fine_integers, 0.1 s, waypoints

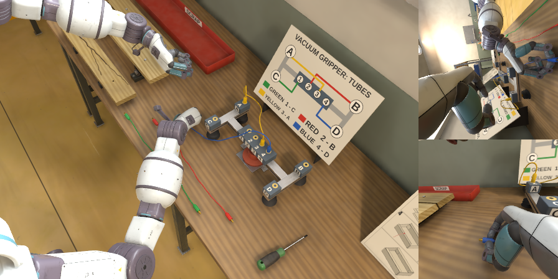R 767 191 1, 2 58 -82, 100 -5 -1, 0, tips 25 44 133, 27 71 135, 9 54 82. L 846 220 232, 80 -42 -42, 42 90 -11, 9, tips 24 -37 133, 26 -79 135, 9 -55 93. Camera 321 -635 1229, 32 46 -83, 82 -57 0
76652,19137,132,-19174,-18215,-5997,0,2499,4376,13258,2747,7114,13458,862,5374,8191,84647,22013,23214,3683,19886,-3844,935,2350,-3725,13267,2606,-7939,13508,886,-5461,9265

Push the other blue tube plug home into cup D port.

76306,18765,1675,-19215,-18005,-6099,99,2600,5795,12590,2939,5845,12802,861,5426,8092,84688,22046,23252,3606,19893,-3772,905,2318,-3694,13270,2605,-7936,13502,887,-5471,9232
